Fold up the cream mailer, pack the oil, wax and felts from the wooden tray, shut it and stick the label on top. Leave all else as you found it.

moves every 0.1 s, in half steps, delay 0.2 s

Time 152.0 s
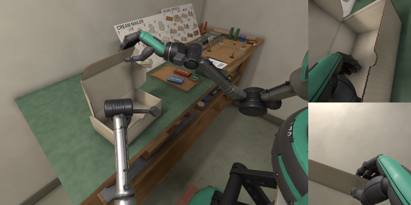C541 R477549377415552510454419537018t516529624i522563625m503561625r487560621l473563609e598597367 L472614352486599499511501401070t513497624i520413625m504412625r488411621l472409608e495589249

R480478509482506461500t500493500i500507500m500507500r500508500l500508500
R469480515480508454500t500497500i500503500m501503500r500504500l500504500
R463480522480508448500t500492500i500508500m501508500r500508500l500508500e402408529
R460480523480508445500t500497500i500503500m500503500r500503500l500503500e410388531
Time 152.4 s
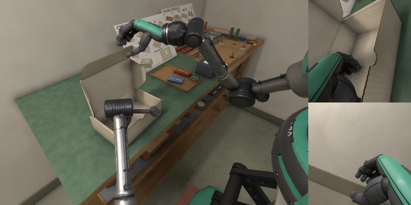C541 R477544377430571506439436548032t515522624i521570625m504569625r487570621l473572609e587589372 L472614352486599499511501401070t513497624i520413625m504412625r488411621l472409608e495589249

R458480524480508445500t500493500i500507500m500507500r500507500l500507500e423370532
R463482522481510450500t500493500i500507500m500508500r500508500l500507500e439370525
R475490518488508466500t500495500e462412514
R488498510l500503500
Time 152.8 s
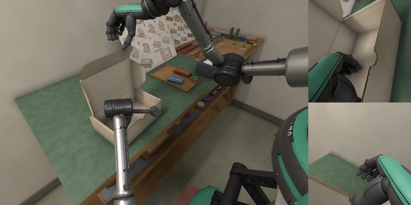C541 R471540381461592496425470559046t515516624i521577625m504576625r487577621l473579609e569568378 L472614352486599499511501401070t513497624i520413625m504412625r488411621l472409608e495589249

hold
hold
R489512506498500490500t500499500i500501500l500501500e496478504
R482520510498500479500i500502500m500501500r500501500e492456506
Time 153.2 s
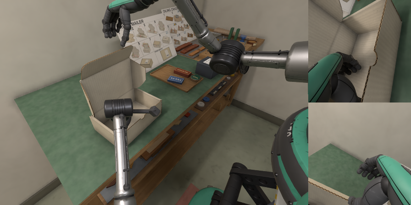C541 R470538382470595494424480562054t515512624i521581625m504582625r487582621l473584609e564557380 L472614352486599499511501401070t513497624i520413625m504412625r488411621l472409608e495589249

R479522513498500473500l500501500e486442503
R481522512496500475500t500498500i500502500m500502500r500502500l500502500e486446500
R492522503497502483500e496472502
R504524496t500498500i500502500m500502500r500502500l500502500
